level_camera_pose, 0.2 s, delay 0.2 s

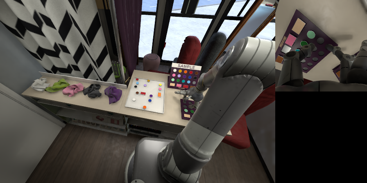R 420 705 440, -2 100 4, -43 -5 90, 39, tips 0 -32 176, 30 124 157, 0 30 178, -30 116 164. Base. Camera 772, 0 78 62, 100 0 0
R605676360498600504457495590039t500500500i500500500m500500500r500500500 B500500500

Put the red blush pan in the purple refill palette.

R581676369499600504470496595039r500505495
